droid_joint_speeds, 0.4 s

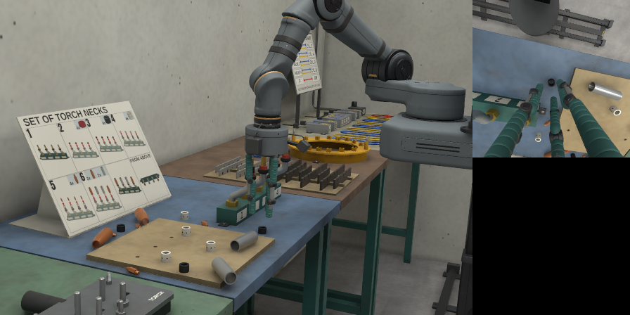R joints 30 -87 49 103 -9 32 -4, 403 241 50, 1 -1 -100, -81 58 -1, 36. Torso joints 890. Base. Camera -117 1579 475, 40 -89 -21, -91 -41 3

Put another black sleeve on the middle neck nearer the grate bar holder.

[-0.01, 0.00, 0.04, -0.01, 0.03, -0.02, 0.02, 0.72, 0.000, 0.000, 0.000, 0.000]
